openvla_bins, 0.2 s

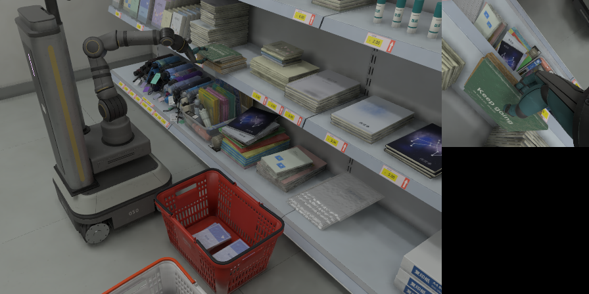R -69 -436 1886, 83 -30 48, 2 87 50, 23, tips 13 22 105, 18 57 106, 4 57 105. Base. Camera 1378, 0 -83 -56

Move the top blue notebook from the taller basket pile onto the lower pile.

118 132 122 128 128 128 75 128 127 128 128 129 128 128 129 128 128 128 128
